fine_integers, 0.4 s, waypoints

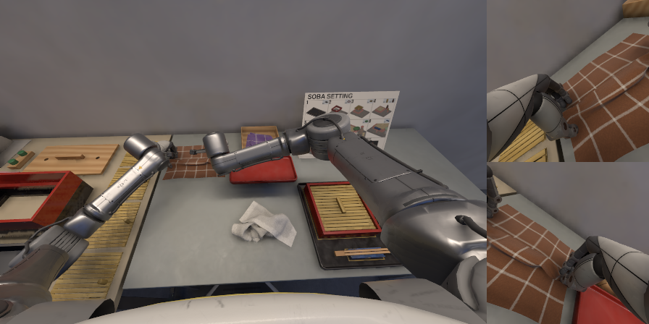R 656 83 853, 2 2 -100, 100 -5 2, 0, tips 17 43 134, 25 56 136, 6 55 135, -11 51 131. L 669 307 840, 1 0 -100, -100 5 -1, 45, tips 14 -20 134, 25 -82 135, 7 -81 135, -11 -82 131. Base. Head -3 50. Camera 133 -2 1453, 64 -3 -77, -5 -100 0
65567,8311,85285,-22767,-21623,-367,0,1742,4350,13368,2534,5612,13560,595,5526,13476,-1124,5110,13102,66885,30730,83958,-21613,22634,-127,4547,1353,-1988,13416,2472,-8170,13498,690,-8140,13507,-1122,-8225,13122,0,0,0,-513,8730

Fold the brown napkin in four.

65582,8313,85316,-22771,-21626,-381,0,1840,5636,12961,2301,4728,13259,617,5198,13350,-1125,5104,13103,66872,30687,83582,-21614,22630,-130,4592,1371,-1939,13410,2469,-8176,13495,686,-8104,13507,-1118,-8259,13118,20,-11,-1,-497,8729
